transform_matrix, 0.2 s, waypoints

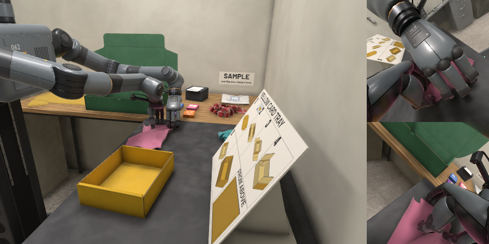R 493 248 17, 1 -4 -100, -15 99 -4, 56, tips 17 10 124, 27 83 125, 6 83 124, -16 83 121. L 573 262 19, 1 -4 -100, -16 99 -4, 35, tips 17 -21 124, 26 -73 125, 6 -72 125, -15 -73 121. Base. Camera 803 -809 444, -15 92 -35, 99 16 1
right matrix: -0.989 -0.148 0.006 0.493 -0.148 0.988 -0.040 0.248 0.000 -0.041 -0.999 0.017; gripper: 0.056; thumb: 0.017 0.010 0.124; index: 0.027 0.083 0.125; middle: 0.006 0.083 0.124; ring: -0.016 0.083 0.121
left matrix: -0.987 -0.160 0.009 0.573 -0.160 0.986 -0.043 0.262 -0.002 -0.044 -0.999 0.019; gripper: 0.035; thumb: 0.017 -0.021 0.124; index: 0.026 -0.073 0.125; middle: 0.006 -0.072 0.125; ring: -0.015 -0.073 0.121
base: 0.000 0.000 0.000

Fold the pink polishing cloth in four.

right matrix: -0.989 -0.147 0.005 0.494 -0.147 0.988 -0.046 0.246 0.002 -0.046 -0.999 0.015; gripper: 0.036; thumb: 0.017 0.021 0.124; index: 0.026 0.071 0.125; middle: 0.006 0.071 0.124; ring: -0.015 0.071 0.121
left matrix: -0.987 -0.160 0.007 0.573 -0.160 0.986 -0.048 0.262 0.001 -0.048 -0.999 0.017; gripper: 0.025; thumb: 0.017 -0.025 0.124; index: 0.025 -0.067 0.125; middle: 0.006 -0.068 0.125; ring: -0.014 -0.068 0.121
